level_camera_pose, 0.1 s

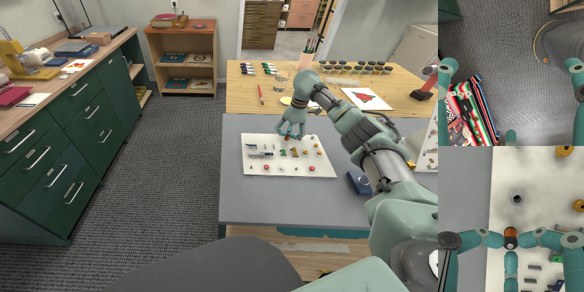R 296 533 595, 0 100 0, -41 0 -91, 20, tips 0 -18 132, 15 9 133, -15 9 133. L -518 169 76, 0 100 0, 95 0 31, 142, tips 0 82 147, 71 -41 147, -71 -41 147. Base. Head -18 45. Camera 566, 0 71 70, 100 0 0
R574633399500600500459500409020t500500500i500500500m500500500 L371542269500600500595500531142t500500500i500500500m500500500 B500500500 E500500

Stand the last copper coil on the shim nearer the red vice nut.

R574633399500600500459500409018t500503500i498499500m502499500 L370542269500600500595500531142 E501500
